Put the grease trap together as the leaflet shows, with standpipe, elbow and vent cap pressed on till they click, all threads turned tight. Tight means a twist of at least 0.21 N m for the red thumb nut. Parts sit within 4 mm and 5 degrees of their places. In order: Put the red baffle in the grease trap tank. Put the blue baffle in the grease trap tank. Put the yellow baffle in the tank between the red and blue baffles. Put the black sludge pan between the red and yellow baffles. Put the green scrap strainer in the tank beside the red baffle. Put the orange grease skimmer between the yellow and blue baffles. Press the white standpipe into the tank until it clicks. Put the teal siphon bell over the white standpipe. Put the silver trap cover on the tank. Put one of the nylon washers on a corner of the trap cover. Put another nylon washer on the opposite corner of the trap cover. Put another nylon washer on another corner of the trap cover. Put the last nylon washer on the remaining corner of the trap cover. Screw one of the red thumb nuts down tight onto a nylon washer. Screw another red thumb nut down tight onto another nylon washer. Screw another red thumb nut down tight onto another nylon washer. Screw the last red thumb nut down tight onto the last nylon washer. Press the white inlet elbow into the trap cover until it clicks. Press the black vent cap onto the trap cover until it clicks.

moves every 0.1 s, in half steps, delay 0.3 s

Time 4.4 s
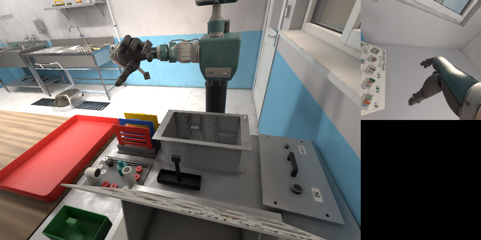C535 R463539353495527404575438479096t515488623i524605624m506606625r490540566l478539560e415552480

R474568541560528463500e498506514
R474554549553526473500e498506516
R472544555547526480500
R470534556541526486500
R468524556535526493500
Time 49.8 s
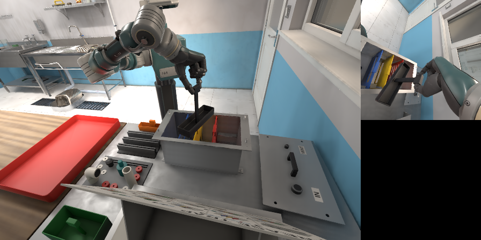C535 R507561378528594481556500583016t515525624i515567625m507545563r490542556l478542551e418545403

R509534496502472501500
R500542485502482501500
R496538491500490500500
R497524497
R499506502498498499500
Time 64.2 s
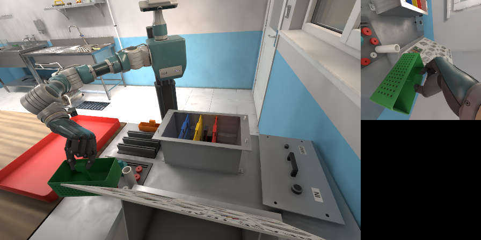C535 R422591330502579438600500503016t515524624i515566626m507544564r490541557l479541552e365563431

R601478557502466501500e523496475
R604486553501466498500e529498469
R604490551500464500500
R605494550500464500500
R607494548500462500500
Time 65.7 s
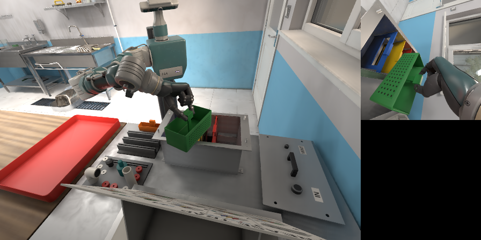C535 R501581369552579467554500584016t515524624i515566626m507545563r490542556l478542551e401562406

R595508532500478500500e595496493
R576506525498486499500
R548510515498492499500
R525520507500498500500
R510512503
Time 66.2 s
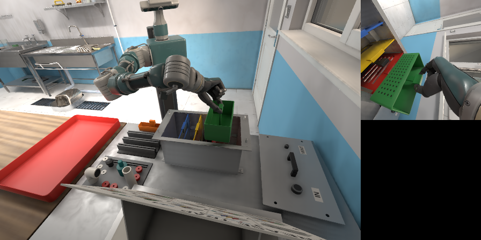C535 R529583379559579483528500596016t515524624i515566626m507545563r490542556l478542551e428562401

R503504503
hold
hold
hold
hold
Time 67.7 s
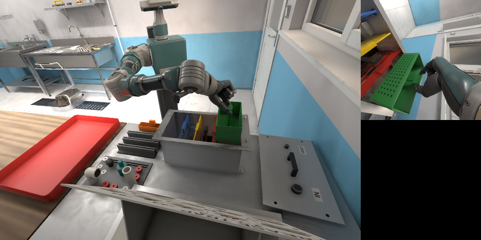C535 R536586381560579486524499597016t515524624i515566626m507545563r490542556l478542551e435564401

R501522502500500500500
R503522503
R501512502
hold
R501498504
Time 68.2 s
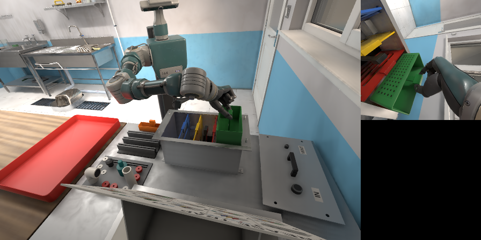C535 R536591381560579487523499597016t515524624i515566626m507545563r490542556l478542551e436567402

hold
R501496502
R501480502
R501462502e504474499
R501454504
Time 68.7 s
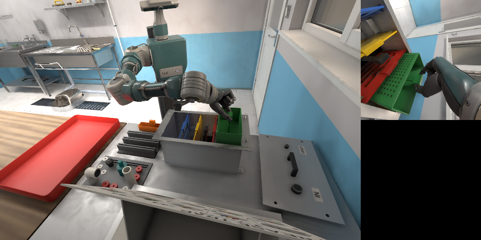C535 R536593381560579487523499597016t515524624i515566626m507545563r490542556l478542551e436568402

R501458504
R501474504
R501490502
hold
hold
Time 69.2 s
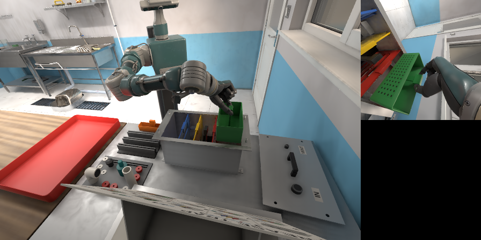C535 R536585381560579487523499597016t515524624i515566626m507545563r490542556l478542551e436563401

R499506504
R497516503501500498500
R498520501
R499520502
R503518503
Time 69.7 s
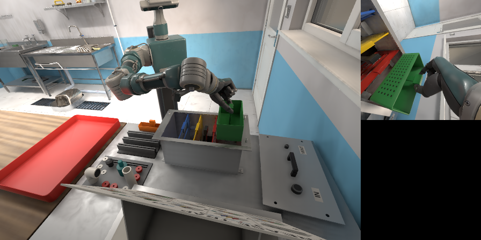C535 R536585381560579487523499597016t515524624i515566626m507545563r490542556l478542551e436563401

R503522505
R503524503
R501522502
R501512502
hold
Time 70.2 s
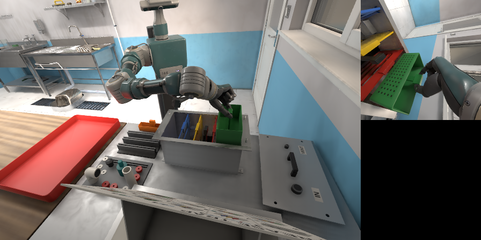C535 R536590381561579487523498597016t515524624i515566626m507545563r490542556l478542551e435566402

hold
hold
R501480502
R501462502e504476499
R501452504e507470498
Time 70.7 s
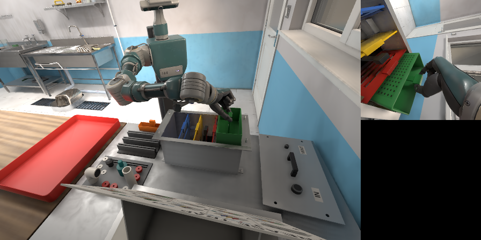C535 R536593381561579487523498597016t515524624i515566626m507545563r490542556l478542551e435568402

R501458504e506478500
R501474502e506484500
R501490502e506494500
hold
hold
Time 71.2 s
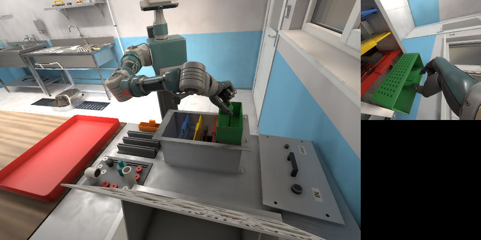C535 R536586381561579487523498597016t515524624i515566626m507545563r490542556l478542551e436564401

R501506504
R498514506
R499518504
R499518502
R501520502
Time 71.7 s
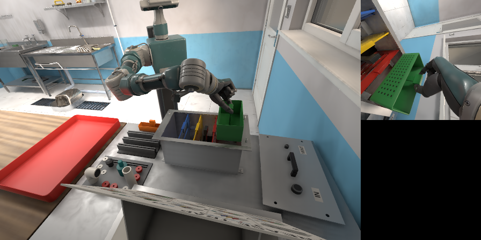C535 R536585381561579487523498597016t515524624i515566626m507545563r490542556l478542551e436563401

R501522502
R501522502
R501520502
R503514503
hold
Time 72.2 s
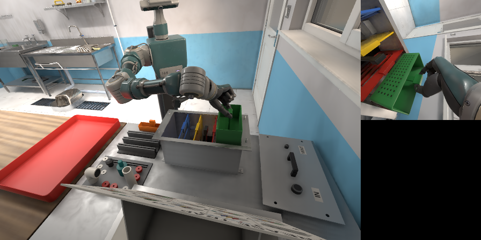C535 R536590381561579487523498597016t515524624i515566626m507545563r490542556l478542551e435566402

hold
hold
R499478504
R499460504e502478499
R501452504e507472498
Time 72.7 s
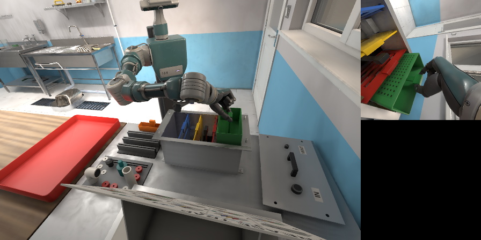C535 R536594381561579487523498597016t515524624i515566626m507545563r490542556l478542551e435568402

R501460502e506474500
R501474502
R501490502
hold
hold
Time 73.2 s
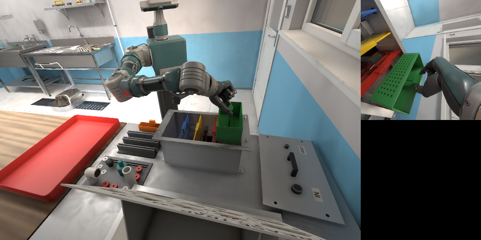C535 R536586381561579487523498597016t515524624i515566626m507545563r490542556l478542551e436563401

R501504504
R501512504
R499518504
R499520502
R501520502
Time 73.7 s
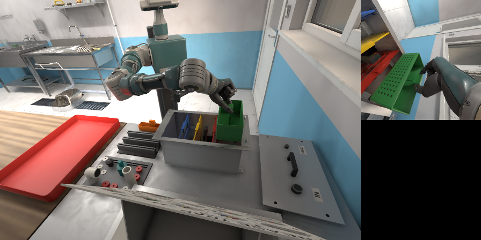C535 R536585381561579487523498597016t515524624i515566626m507545563r490542556l478542551e436563401

R501520502t500517496r500501500
R503522503
R501522502
R501514502
hold
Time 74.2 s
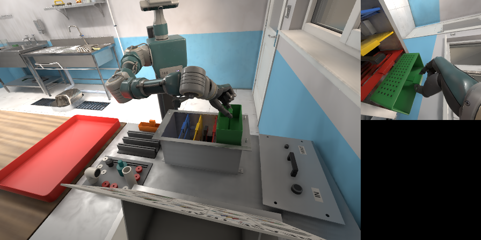C535 R536590381561579487523498597016t515524624i515566626m507545563r490542556l478542551e435566402

hold
R501520504
R501544504499502502500
R501568502e499532504
R501576502e496532505
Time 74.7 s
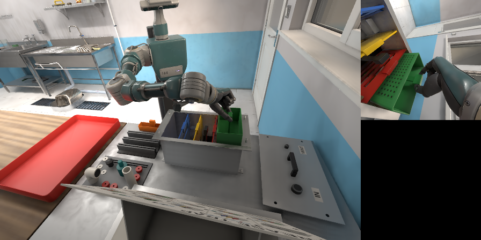C535 R536593381561579487523498597016t514524624i515566626m507545563r490543556l478542551e435568402

R501568504500502500500
R501548504t501514497i502487496
R499526504t500505499i501495499
R499510502t500499500i500501500
Rt500499500i500501500
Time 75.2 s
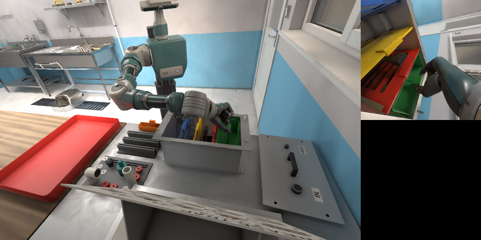C535 R536609381560579487524498597016t514524624i515566626m507545563r490543556l478542551e434575403

R501498502t500498500i500502500
Rt500498500i500502500
Rt500494500i500507500m500500502r500499501l500499501
Rt501493500i500508500m500499505r500500503l501497503
Rt501496500m500500506r500499504l501497504
Rt501499500m499500506r500497504l501498505
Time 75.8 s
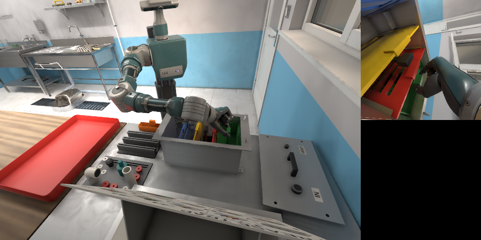C535 R536612381560579486525498597020t514522624i515569626m507545563r490543556l478542551e434577403

R501496502m499500506r500498506
R501478502t500501500
R499462504m500499503r500500504l500500502
R490458508500506500500
R474466512500512500500r500500502l500500502
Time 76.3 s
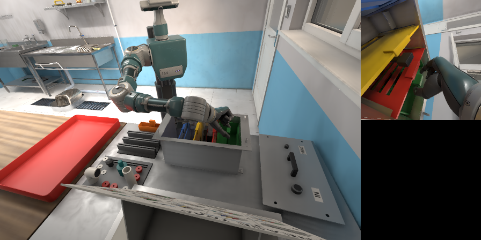C535 R536612381560579486525498597029t515517624i515576626m506544571r490540561l479539556e434577403

R444470522500522500500e413488501
R419472532500528500500e381486509
R400476539500532500500l500500501e368488520
R396482540500532500500e369492532
R395488542500530500500e370486543
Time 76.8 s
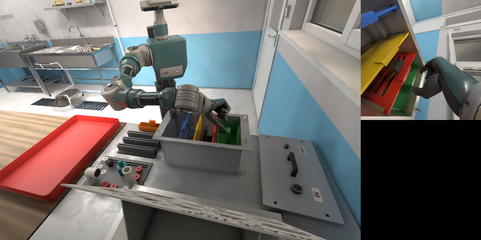C535 R531603383558579481533498594028t515517624i515577626m506543574r490540566l478539559e424574402

R395488542500530500500
R395490542502530501500
R396490540502530501500
R396490540502530501500
R396490538500530500500
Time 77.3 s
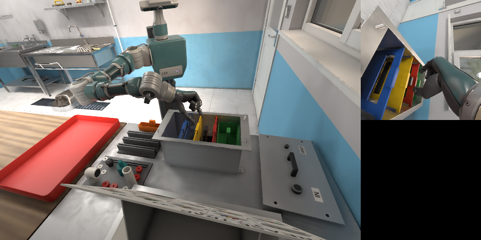C535 R503599392551579464559499581028t515517624i515577626m506543574r490540566l478539560e390569411

R398490538500530500500
R405492536499528502500
R424492529499522502500
R447496521502516501500
R474498512502508501500
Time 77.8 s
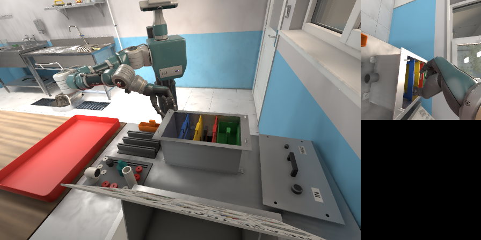C535 R475596401539579452579498562028t515517624i515577626m506543574r490540566l478539560e362565434

hold
hold
hold
B500501500
B501508500
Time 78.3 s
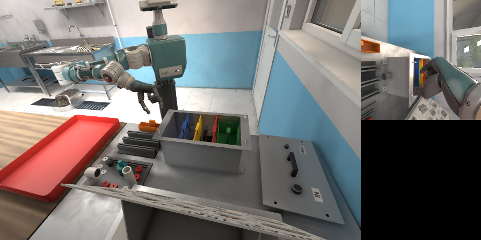C535 R462595405533579448586498551028t515517624i515577626m506543574r490540566l478539560e353562448

B503520500
B505535500
B506547500
B507556500
B508562500
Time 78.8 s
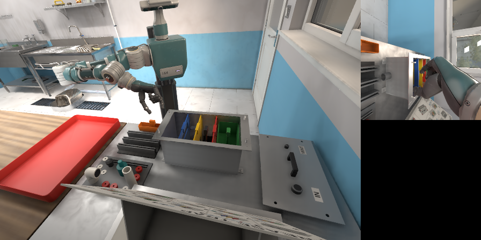C535 R464595405533579448586498551028t515517624i515577626m506543574r490540566l478539560e357562448

B509565501
B509565501
B509561501
B508554500
B506544500
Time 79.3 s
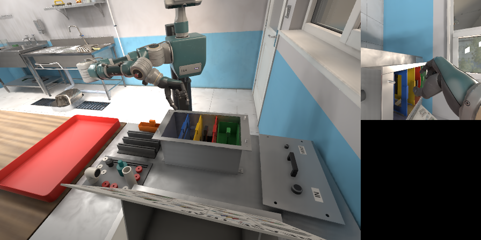C535 R494595409533579448586498552028t515517624i515577626m506543574r490540566l478539560e385562452

B504533500
B502520500
hold
R499500502
hold
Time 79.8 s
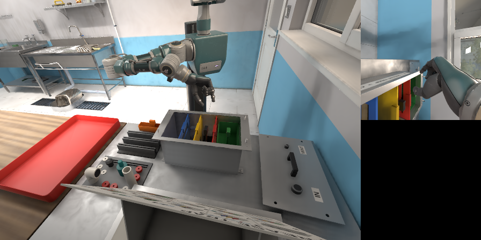C535 R521595413533579448586499552028t515517624i515577626m506543574r490540566l478539560e412562457

hold
hold
hold
hold
hold
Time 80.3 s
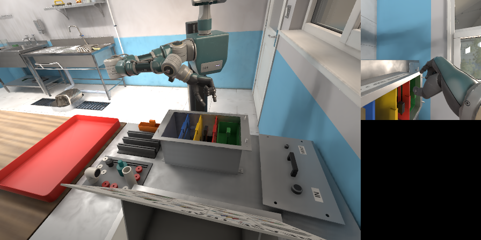C535 R522596413533579448586498552028t515517624i515577626m506543574r490540566l478539560e413562457

R485490508504506501500
R467484514510512503500
R440486523515520504500
R416498527521524508500
R402506531521526506500
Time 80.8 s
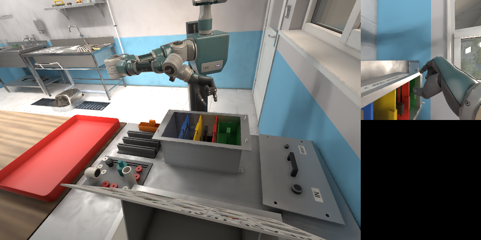C535 R521595413532580449586498551028t515517624i515577626m506543574r490540566l478539560e413562457

R400512533521524506500
R400516533521524506500
R400516531521524506500e493484608
R400518531521524506500
R400522531521524506500
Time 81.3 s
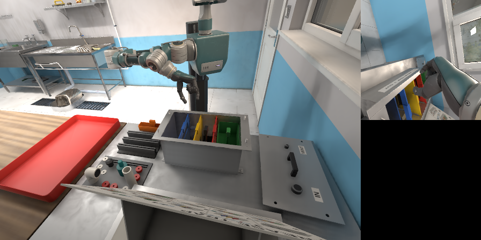C535 R499595420519589458595495531028t515517624i515577626m506543574r490540566l478539560e406556481

R401526529521526506500
R403530527523526506500
R406540526524526504500
R411550523524528504500
R424562521524528503500
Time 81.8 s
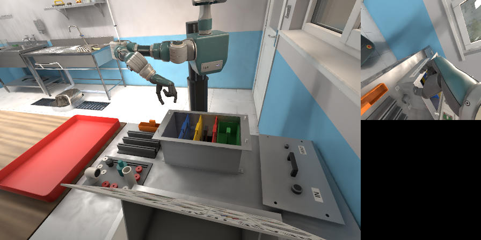C535 R473601429507596472599495509028t515517624i515577626m506543574r490540566l478539560e406552507

R439570517524528503500
R461570508520522501500
R481562503514516502500
R496548501508510500500
R502534501
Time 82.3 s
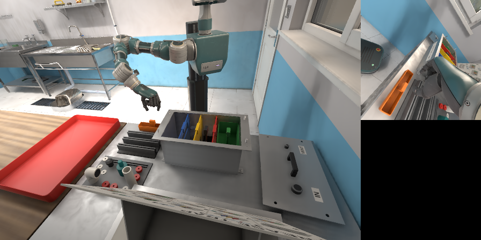C535 R451615435501600493599498484028t515517624i515577626m506543574r490540566l478539560e408547516

R502518499
hold
hold
hold
hold
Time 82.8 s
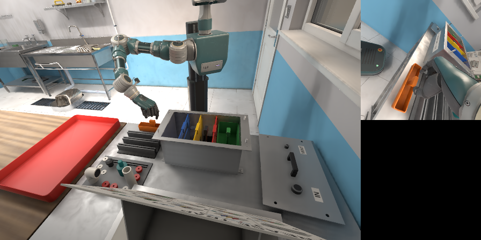C535 R448626436500600500597500476028t515517624i515577626m506543574r490540566l478539560e407547512

hold
hold
R502498499
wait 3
R502514501
R502530501499500502500t500503500i500496499
R500536500t500505500i500494499
R500530500i500494500
R502518501t500504500
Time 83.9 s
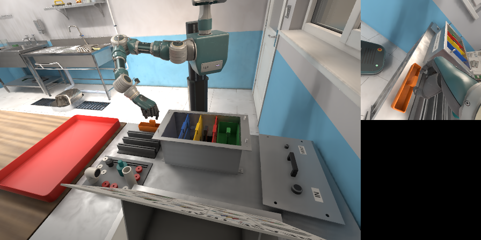C535 R448627436500600500597500476028t515517624i515577626m506543574r490540566l478539560e407547511

Rt500504500i500496500
Ri500495500
Rt500504500i500494500
Rt500499500i500499500
Rt501506499i501494499r500500499l501500499
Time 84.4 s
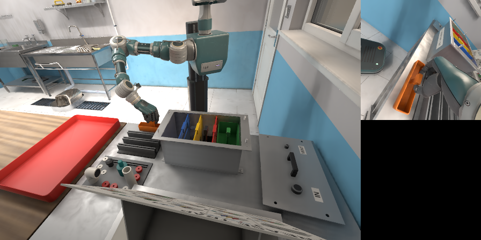C535 R448633435500600500597500476019t515523624i515570626m506543574r490540566l478539560e406548509

Rt501513497i502488497m500500497r500500497l501500497
Rt501518495i502484495
R502496501m500500497r500500497
R502484501500504500500t501518496i502483495m500500497r500500497l501501497
R502466501500508500500m500500497r500500497
R503438503500518500500m500500497r500500497
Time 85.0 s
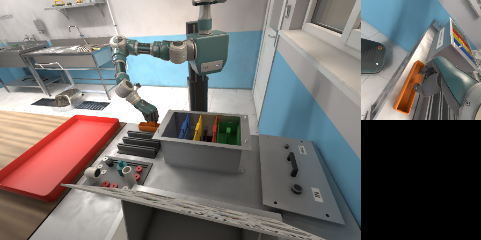C535 R448633436500600500597500476015t515525624i516567626m506543572r490540564l479539557e407548509

R504414501500526500500m500500497r500500497l500500498
R503394503500534500500
R502386501501538498500t502517495m500500497r500501497l500500498
R505388495501540498500
R511394491500540500500
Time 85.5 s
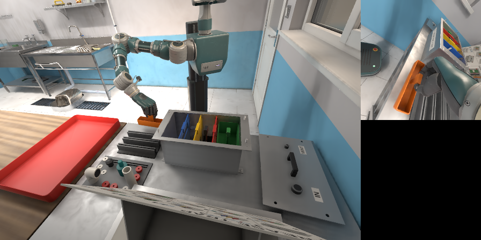C535 R448622436499600500593500465015t515526624i516567625m506543567r491540560l479540554e409545516

R520406487500540500500m500501498r499501499l500501499
R526416480501540498500
R533428472501540498500e512462495
R539438465501540498500m500501499r500501499l500501499e503472482
R549452457501540498500e497472466
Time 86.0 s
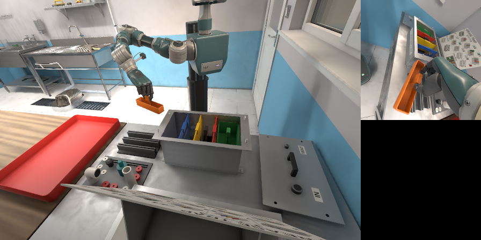C535 R449594434499600500575501434015t515526624i516567625m506544564r490541557l479540552e415535527

R557462451499540498500e493470448
R565476445500542500500e501450430
R571486439500542500500e512432412
R578500434501538498500e517432395
R579508432499536498500e524436382
